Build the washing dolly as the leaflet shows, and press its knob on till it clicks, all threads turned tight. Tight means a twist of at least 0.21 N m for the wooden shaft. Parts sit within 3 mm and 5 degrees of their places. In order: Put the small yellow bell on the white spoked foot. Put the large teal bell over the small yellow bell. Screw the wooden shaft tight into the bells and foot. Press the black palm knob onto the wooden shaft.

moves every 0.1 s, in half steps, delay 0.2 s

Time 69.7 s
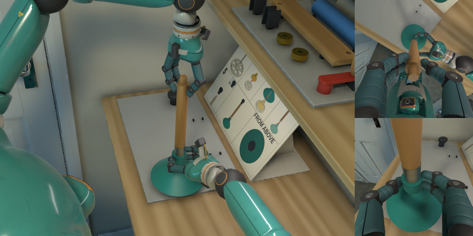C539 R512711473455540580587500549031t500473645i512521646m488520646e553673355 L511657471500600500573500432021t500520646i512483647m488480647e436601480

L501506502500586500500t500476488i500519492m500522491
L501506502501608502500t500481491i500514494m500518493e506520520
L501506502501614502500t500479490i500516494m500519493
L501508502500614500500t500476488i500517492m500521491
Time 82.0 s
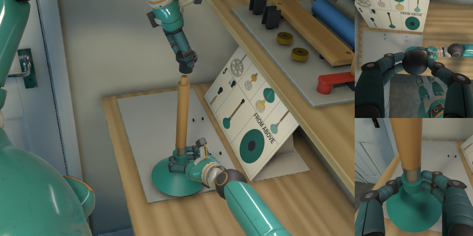C539 R513711473455540580587500549031t500473645i512522646m488520646e553672355 L510633471535593512529501404040t500532645i512476646m488474646e420598486

L498502501
L498506501499502498500
L499510503501502497500
L497510504504500498500
L497510504504500498500e492494498
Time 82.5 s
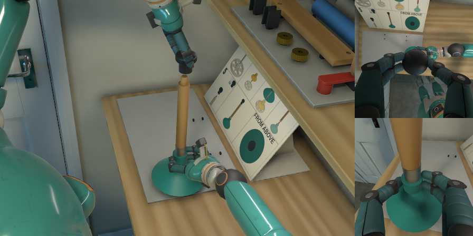C539 R513711473455540580587500549031t500473645i512522646m488521646e553672355 L510634471536593511529500404040t500532645i512476646m488474646e419599487

L498510501e491496500
L500510500t500479494i500517494
L501512502
L501512502
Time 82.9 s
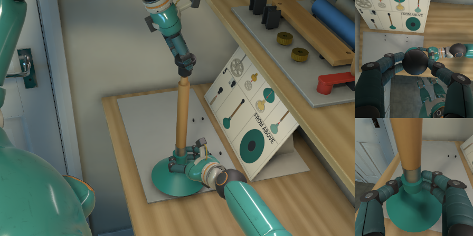C539 R513711473455540580587500549031t500473645i512522646m488521646e553672355 L510636471537592513529502404040t500532645i512476646m488474646e418598488

L500510500
L500510500
L500510500
L500512500
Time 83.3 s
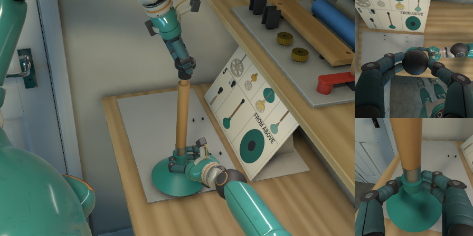C539 R513711473455540580587500549031t500473645i512522646m488521646e553672355 L510638471537592513529502404040t500533645i512476646m488475646e418599488

L501512502
L501510502
L500510500
L500512500
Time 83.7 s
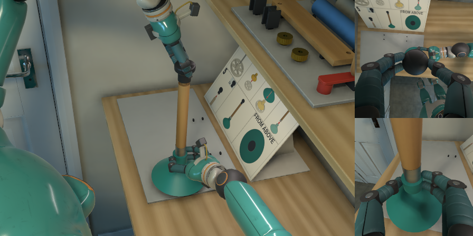C539 R513711473455540580587500549031t500473645i512522646m488521646e553672355 L510641471537592513529502404040t500533645i512476646m488475646e418599489

L501508502
L501504502
hold
hold
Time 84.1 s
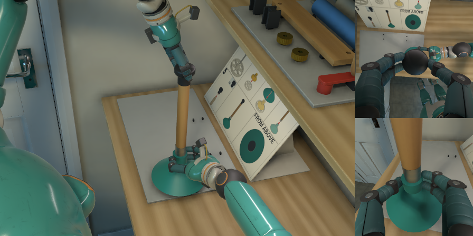C539 R513711473455540580587500549031t500473645i512522646m488521646e553672355 L510643471537592513529502404040t500533645i512476646m488475646e418600490

Lt500473492i500521493m500521494
L500508500t500464486i500528489m500528490
L500512500t500463485i500529488m500529489
L501516502t500463484m500530489
L501520502
L501526502
L501530502
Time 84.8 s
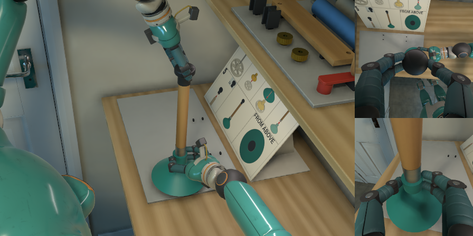C539 R513711473455540580587500549031t500473645i512522646m488521646e553672355 L510643471538591513529501404039t500532645i512476646m488475646e417600490

L501534502
R501502502500500500500 L504502503500500500500
L502498504499500503500
L501502502501500502500
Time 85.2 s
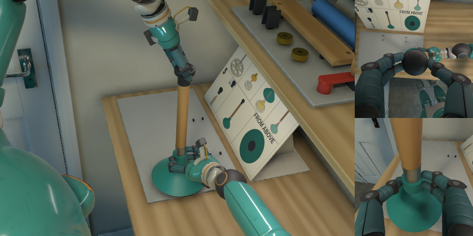C539 R513711473456540580587500548031t500473645i512522646m488521646e553673355 L510643471539591513529501404039t500531644i512476646m488475646e417600490

hold
hold
L501502502
Ri500481493m500483494 Lt500465486i500528490m500529489
